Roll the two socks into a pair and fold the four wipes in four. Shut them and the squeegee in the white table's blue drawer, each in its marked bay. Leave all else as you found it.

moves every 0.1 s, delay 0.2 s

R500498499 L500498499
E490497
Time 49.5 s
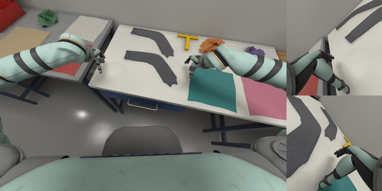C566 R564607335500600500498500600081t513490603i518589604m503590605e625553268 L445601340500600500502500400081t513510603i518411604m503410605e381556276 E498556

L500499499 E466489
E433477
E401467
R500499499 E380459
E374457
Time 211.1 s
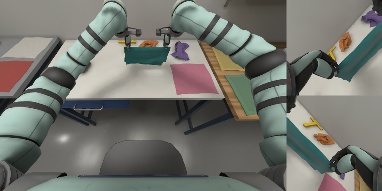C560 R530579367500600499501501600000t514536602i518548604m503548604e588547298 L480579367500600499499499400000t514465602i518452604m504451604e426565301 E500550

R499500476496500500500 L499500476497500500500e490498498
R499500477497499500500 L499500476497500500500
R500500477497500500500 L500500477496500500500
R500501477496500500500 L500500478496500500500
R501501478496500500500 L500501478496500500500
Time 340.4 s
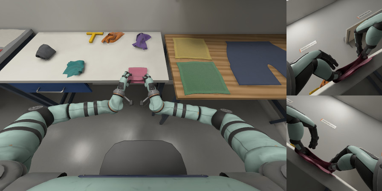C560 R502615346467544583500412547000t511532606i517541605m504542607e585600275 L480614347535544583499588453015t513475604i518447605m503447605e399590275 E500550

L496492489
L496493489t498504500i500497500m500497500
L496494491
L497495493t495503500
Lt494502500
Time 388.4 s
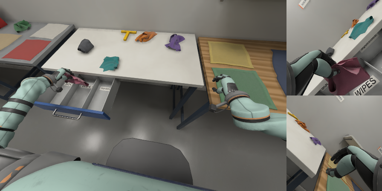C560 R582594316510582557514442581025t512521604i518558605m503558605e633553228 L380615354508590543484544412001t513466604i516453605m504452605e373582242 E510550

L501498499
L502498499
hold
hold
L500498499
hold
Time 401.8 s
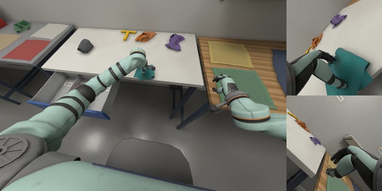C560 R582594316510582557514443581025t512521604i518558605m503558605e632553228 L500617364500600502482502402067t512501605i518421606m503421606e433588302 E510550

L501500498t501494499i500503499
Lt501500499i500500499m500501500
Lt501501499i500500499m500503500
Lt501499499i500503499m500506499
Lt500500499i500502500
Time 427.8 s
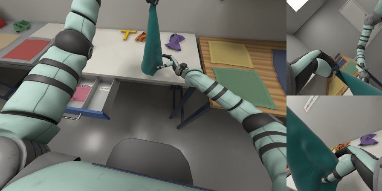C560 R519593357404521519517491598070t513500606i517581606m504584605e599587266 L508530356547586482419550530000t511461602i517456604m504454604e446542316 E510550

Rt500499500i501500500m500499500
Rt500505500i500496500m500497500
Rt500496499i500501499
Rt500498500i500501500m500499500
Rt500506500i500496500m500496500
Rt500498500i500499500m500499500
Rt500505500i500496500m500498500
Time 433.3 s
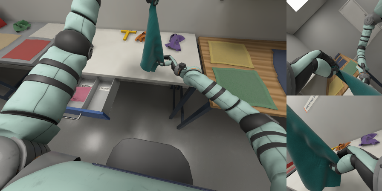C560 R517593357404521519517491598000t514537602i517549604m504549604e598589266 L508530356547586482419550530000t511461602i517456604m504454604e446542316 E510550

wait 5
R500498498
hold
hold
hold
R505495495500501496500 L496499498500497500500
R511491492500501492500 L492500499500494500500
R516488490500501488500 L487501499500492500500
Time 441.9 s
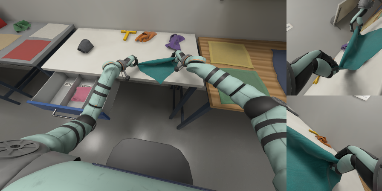C560 R546610380476585546488450586000t514537602i517549604m504549604e597576276 L485610372533582547452557433000t513461602i517456604m504455604e427612275 E510550

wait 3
Rt502514494i500487495m500495498
Rt503519490i500483493m500493497
Rt502515493i500486495m500495498
Rt502513494i500487495m500496498
R500498499499500500500t501508497i501491497m500498499
Rt500498500i501498499m500501500
Rt499488502i501505500m500506501
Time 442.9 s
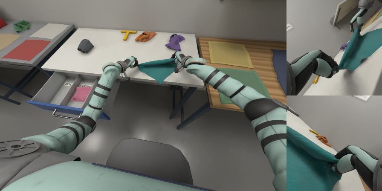C560 R546611378476585546488450586000t513537602i516549605m503548604e597577275 L485611371533582547452557433000t513461602i517456604m504455604e427612274 E510550

R500498498i500504500m500504501
R500497498t499486502i500509501m500507501
R500497499499500499500t500494501i500504501m500503501
Rt500493500i500506500m500506500
Rt500498500i500502500m500502500
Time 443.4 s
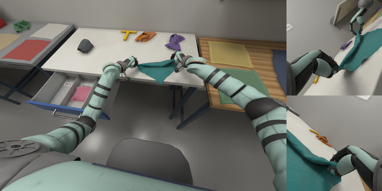C560 R546610378476586546488451586015t512526604i517554605m503554605e598576275 L485611371533582547452557433000t513461602i517456604m504455604e427612274 E510550

Rt500494500i500505500m500506500
Rt500498500i500502500m500502500
R500497499t500494500i500506500m500506500
R501497499499500500500t500498500i500502500m500502500
Rt500494500i500506500m500506500
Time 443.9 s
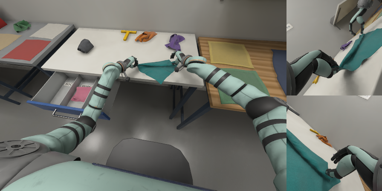C560 R546610378477586545488452587029t512518604i517560605m503560605e597576276 L485611371533582547452557433000t513461602i517456604m504455604e427612274 E510550

Rt500498500i500502500m500502500
Rt500494500i500506500m500506500
Rt500498500i500502500m500502500
Rt501495500i500505500m500505500
hold
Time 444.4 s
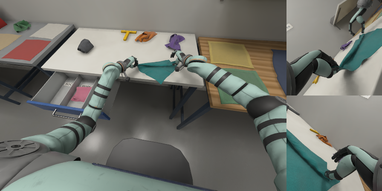C560 R546610378477587544488453587042t512512604i518567605m503567605e598575276 L485611371533582547452557433000t513461602i517456604m504455604e427612274 E510550

hold
Rt500498500
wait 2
R503489497499501500500
R507479496499502500500t500498500i500502500m500502500
R509473494500502500500
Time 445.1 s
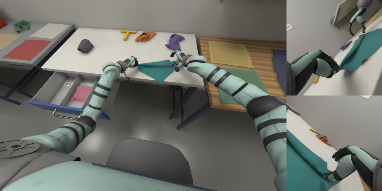C560 R546610378477587544488453587050t513508604i518571605m503571605e598575276 L485611371533582547452557433000t513461602i517456604m504455604e427612274 E510550

R509470492500503500500t500498500i500502500e513484498
R507473490500503500500t500498500i500502500m501502500
R503479488501503500500t500498500i500502500
R499488485503505499500t500498500m500502500
R495496480505507497500
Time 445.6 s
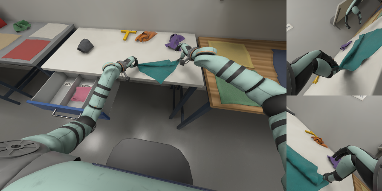C560 R550597375479587544492453588054t513506604i518573605m503573605e604568274 L485610371533582547452557433000t513461602i517456604m504455604e427612274 E510550

R489500470508508496500
R484502461509508495500
R481502456509508495500e493534482
R478503453510509495500e488535483
R478503453510509495500e482537483
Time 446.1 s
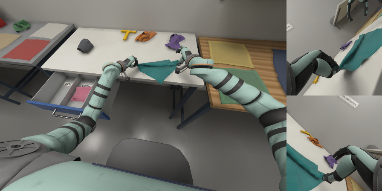C560 R547594362490582556500444583058t513504604i518574605m503575605e605579267 L485610371533582547452557433000t513461602i517456604m504455604e427612274 E510550

R478505457510509496500e478537484 L500499499
R479507464510508496500e476532486
R479510470511507495500e476528486
R479516474512507495500e476525486
R478522475513506496500e476523486
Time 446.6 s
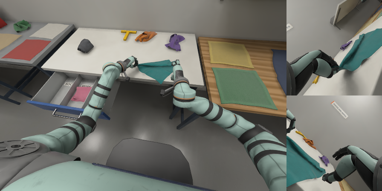C560 R536597339506571571508429570058t513504604i518574605m503575605e596598258 L485611371533582547452557433000t513461602i517456604m504455604e427612275 E510550

R478526478513506496500e477520486
R480528482513506496500e476517488
R484528487513505496500e477514490
R488526493513505496500e479511493
R493523501513504496500e481507498
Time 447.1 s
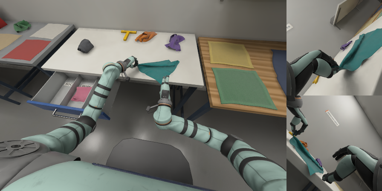C560 R525609328521550584509414550058t513504604i518574605m503575605e583611250 L485611371533582547452557433000t513461602i517456604m504455604e428612275 E510550

R497520508512503497500e483503503
R500515510509502498500
R501509509506501499500
R501503505503500499500
R501500501
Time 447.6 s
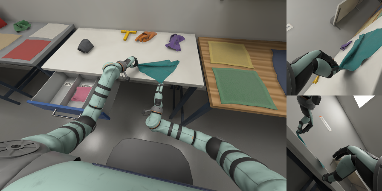C560 R522621329530528591505404528058t513504604i518574605m503575605e572614249 L485611371533582547452557433000t513461602i517456604m504455604e428612275 E510550

hold
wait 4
R501498499
hold
hold
hold
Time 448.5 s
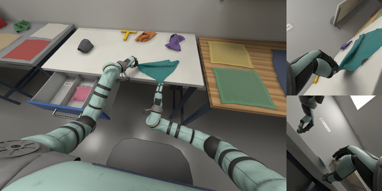C560 R522622331530526592504403526058t513504604i518574605m503575605e572614250 L485611371533582547452557433000t513461602i517456604m504455604e428612275 E510550

R501499506t500501500i500499500m500499500
R501499514t500504500i500497500m500497500
R501499521i500498500m500499500
R502499523t500509500i500495500m500497500
R502499518t500504500m500495500
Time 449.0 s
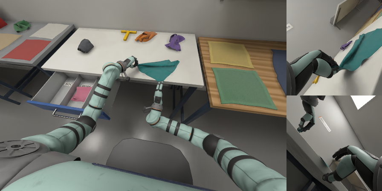C560 R522622335530526592504403526054t513506604i518573605m503573605e571613252 L485611371533582547452557433000t513461602i517456604m504455604e428612275 E510550

R501499511t500506500i500496500m500497500
R501499504t500499500i500499500m500498500
Rm500499500
hold
Rt500501500i500499500
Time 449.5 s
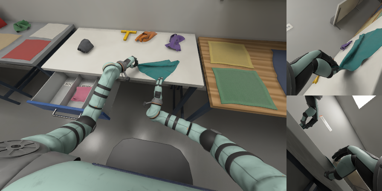C560 R523622342530526592504403526045t513511604i518568605m503569605e568611256 L485611371533582547452557433000t513461602i517456604m504455604e428612275 E510550

R500498499t500507500i500496500m500498500
Rt500502500i500498500
Rt500505500i500496500m500497500
R500498498t500510499i500493499m500495499
R500497498t500499500i500499500m500499500
R501497498t500504500i500497500m500497500
R501497498t500499500
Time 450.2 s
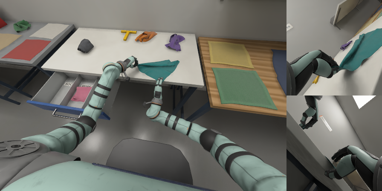C560 R523622342530526592504403526034t513517604i518563605m503565605e568611256 L485611371533582547452557433000t513461602i517456604m504455604e428612275 E510550

R500497498t500503500i500495500m500495500
R500497498m500495500
Rt500503500i500495500m500495500
R500497499t500503500m500495500
Rt500504499m500499499
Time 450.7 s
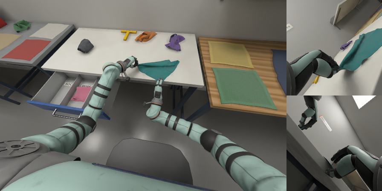C560 R523621342530526592504403526026t513520604i518558605m503560605e569611256 L485611371533582547452557433000t513461602i517456604m504455604e428612275 E510550

Rt500501500i500498500m500498500
Rt500503500i500497500m500496500
R501498498
Rt500501500i500499500m500499500
R500498499t500507498i500494498m500498499
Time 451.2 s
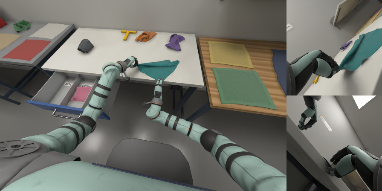C560 R523621342530526592504403526018t513524604i517554605m503555605e569611256 L485611371533582547452557433000t513461602i517456604m504455604e428612275 E510550

Rt499500500i500498500m500498500
Rt499502500i500498500m500497500
R500498499t500501501i500500501
Rt500501500i500499500m500499500
Rt501508498i500494498m500497499
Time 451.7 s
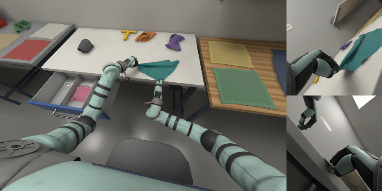C560 R523621342530526592504403526011t513527604i517550605m503551605e569611256 L485611371533582547452557433000t513461602i517456604m504455604e428612275 E510550

R501498499t500500501i500499500m500501500
Rt500504499i500497499m500499499
Rt500498501i500501501m500499501
R500498499t500501500m500500501
Rt501507498i500497499m500499500
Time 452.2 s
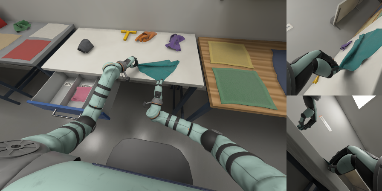C560 R523621342530526592504403526004t513531604i518546604m503549604e569611256 L485611371533582547452557433000t513461602i517456604m504455604e428612275 E510550

Rt500499500i500501500
Rt500505498i500496499m500497499
Rt501510496i499493497m500495498
Rt501515494i499490496m500495498
hold
hold
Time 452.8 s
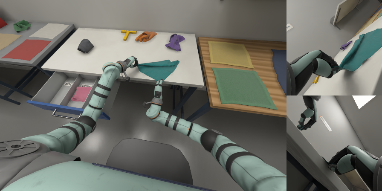C560 R523620342530526592504403526000t513535602i517545604m503546604e569611256 L485611371533582547452557433000t513461602i517456604m504455604e428612275 E510550

R501498499m500497499
Ri500491496
R500498499
hold
Rm501497499
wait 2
R503492500497499501500 L502493498500499500500
R506484501493498503500e517494505 L503487497500498500500
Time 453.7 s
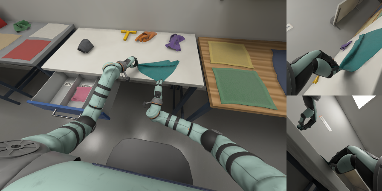C560 R523620342530526592504403526000t512538602i518544604m504544604e569611256 L485611371533582547452557433000t513461602i517456604m504455604e428612275 E510550

R510476503490497504500e524490507 L505482496500496500500
R512472504487496504500 L506478495499495500500
R512469503486495504500 L506475494499496500500
R512468503487495505500 L506475494499496501500
R513468504487495506500e520486507 L506475493498495500500e511496508
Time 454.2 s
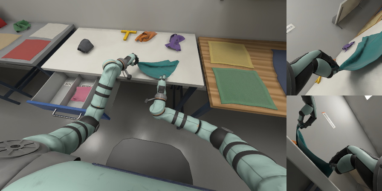C560 R526612343525541588508409540000t512538602i518544604m504544604e578608258 L487604370531582548456557430000t513461602i517456604m504455604e432613275 E510550

R514467504488495506500e519484508 L505474493497495499500e506493511
R514467504488496506500t502511496e517484508 L506474492496495499500e507493512
R515467504488496506500e515484509 L506474491496495499500e506492513
R515467503488495507500i499491496e514484509 L506474490496495499500e504490515
R515467502488495507500e512483510 L505473490496495499500e507490515
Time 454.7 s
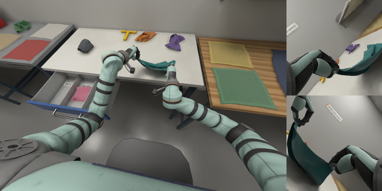C560 R533596345511564576512423563000t512538602i518544604m504544604e590600261 L490591367527585546463553424000t513461602i517455604m504455604e437610280 E510550

R514467502488496507500i499490496m500496498e510482511 L505472490496495499500e506487517
R513466501488496507500t503511495e508481512 L505472490496495499500e507486518
R511466499489496507500e507481512 L504471491496496499500e510485518
R510467498491496506500 L503470491495496498500e508482519
R510466498492497506500 L503469490495496498500e512481519
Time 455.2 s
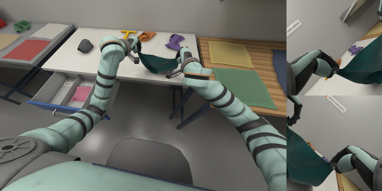C560 R541578346495580560515441579000t512539602i517544604m504544604e596590266 L492577361524587542472548417000t513461602i517455604m504455604e440604288 E510550

R509466497493498506500 L503468490496496499500e513479519
R508467497493498506500 L504468490496496499500e512477519
R508468498493497506500 L503468490496496499500e511475518
R506473498494498505500 L501474492496496499500e507478515
R504481497496499503500 L500482494e505485510
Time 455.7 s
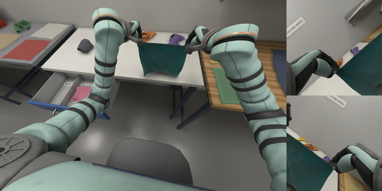C560 R545561345482587547517456588000t512539602i517544604m504544604e598579273 L494561356524590536480541411000t513461602i517455604m504455604e447593298 E510550

R501490498 L500490497499499500500e504493505
R500496499
R500498499500500500500 L499498499
hold
hold
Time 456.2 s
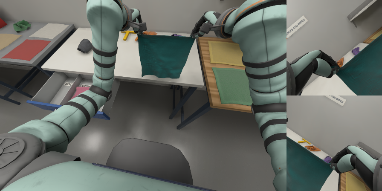C560 R547553345476588541517462591000t512539602i517544604m504544604e600573275 L495553354524591533483538409000t513461602i517455604m504455604e450587303 E510550

hold
hold
L498499498
hold
R499498498
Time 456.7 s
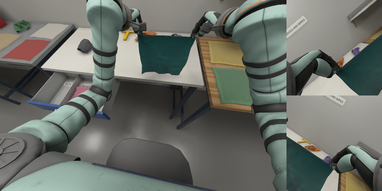C560 R547553345476588541517463591000t512539602i517544604m504544604e600573275 L495553354524591533483538409000t513461602i517455604m504455604e450587303 E510550

hold
hold
hold
hold
hold
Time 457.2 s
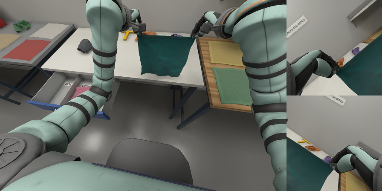C560 R547553344476588541517463591000t512539602i517544604m504544604e600573275 L495553354523591533483538409000t513461602i517455604m504455604e450587303 E510550

hold
hold
hold
hold
hold
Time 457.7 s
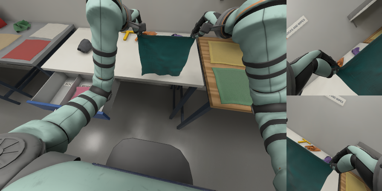C560 R547553344476588541517463591000t512539602i517544604m504544604e600573275 L495553354523591533483538409000t513461602i517455604m504455604e450587303 E510550

hold
hold
hold
hold
hold
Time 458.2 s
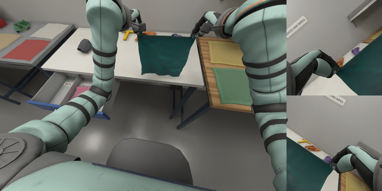C560 R547553344476588541517463591000t512539602i517544604m504544604e600573275 L495553354523591533483538409000t513461602i517455604m504455604e450587303 E510550

hold
hold
hold
hold
hold
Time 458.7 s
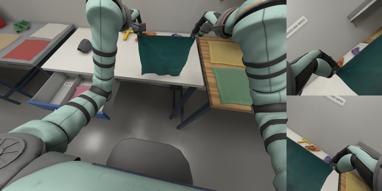C560 R547553344476588541517463591000t512539602i517544604m504544604e600573275 L495553354523591533483538409000t513461602i517455604m504455604e450587303 E510550

hold
hold
R498501489501500500500 L498500489501500500500
R496503478502500500500 L496502478502500499500e494510494
R495507472504500499500 L494507471503500499500e490515490
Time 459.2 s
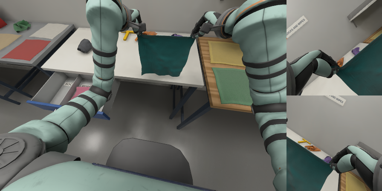C560 R547553344476588541517462591000t512539602i517544604m504544604e600573275 L495553353523591534483538409000t513461602i517455604m504455604e450587302 E510550

R494513471504500499500 L494512470504500500500
R495520478503500499500 L496519478504500500500
R498525488503500499500 L498526488503500500500
R498529494503500500500 L498530494503500500500
R499529498502500500500 L499530498
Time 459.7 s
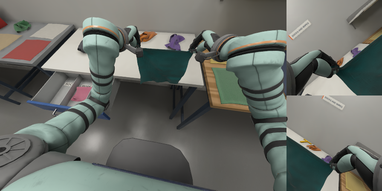C560 R545561332477585547516456588000t512539602i517544604m504544604e603581269 L493561341525588540484544412000t513461602i517455604m504455604e446596296 E510550

R501520508500499500500 L500520508499500500500
R503509520497500500500 L503508520497500500500
R506503531496500501500 L505504531496500500500
R507503537495500501500 L505504537495500501500e496483516
R506507535495500501500 L505507535495500501500
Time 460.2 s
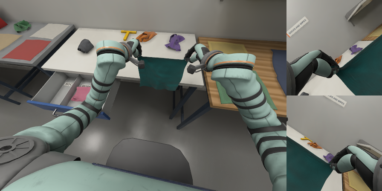C560 R546572337477586546516456588000t512539602i517544604m504544604e603589262 L494572347524589539484544411000t513461602i517455604m504455604e435602291 E510550

R505511529496500501500 L504511529496500500500
R504514526497500501500 L504515526497500500500
R504516526497500500500 L504517526497500500500
R505518526498500500500 L504518526498500500500
R505518526 L504518526
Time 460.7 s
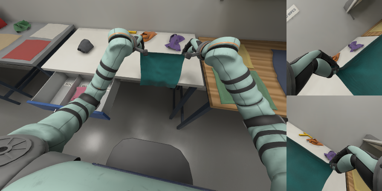C560 R549580355475589539516464592000t512539602i517544604m504544604e600586267 L497579364523592532484536408000t513461602i517455604m504455604e435595297 E510550

R505517527 L504517526500500500500
R505515527 L504516526
R505514527 L504515527
R505513527 L504513527
R504508522 L504509521
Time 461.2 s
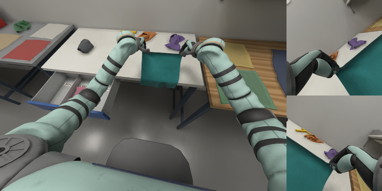C560 R552590370475589537516466593000t512539602i517544604m504544604e595585271 L499590379523593530483534407000t513461602i517455604m504455604e436592299 E510550

R502504514 L503506514
R501500506 L501501506
R501499501 L500498501
hold
hold
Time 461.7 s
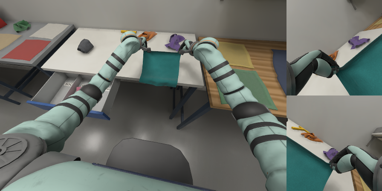C560 R553595378475589538516466592000t512539602i517544604m504544604e591583275 L501595388523593530483534407000t513461602i517455604m504455604e439588302 E510550

hold
hold
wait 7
R500498501 L500498500
R501498505 L500499502501500500500
R501499508501500500500 L500499504
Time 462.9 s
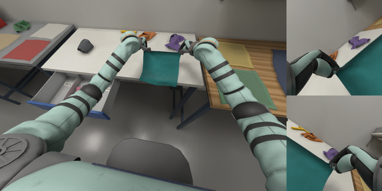C560 R553595378475589538517465592000t512539602i517544604m504544604e591583275 L501594388523593530484534407000t513461602i517455604m504455604e439588302 E510550

R501499509 L500499505501500500500
R502499510502500499500 L501499505502500500500
R502498510 L501499504
R502498507 L500499503501500500500
R501499504501500500500 L500498502501500499500
